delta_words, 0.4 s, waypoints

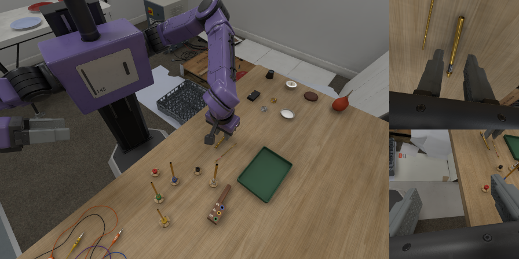R -347 379 296, 76 47 44, 63 -41 -65, 94. L 99 523 388, 16 97 20, -79 0 61, 30. Camera 572, 0 79 61, 100 0 0

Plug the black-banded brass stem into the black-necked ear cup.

R right 0 tipaway 0 L left 1 down 35 near 1 tipaway 1
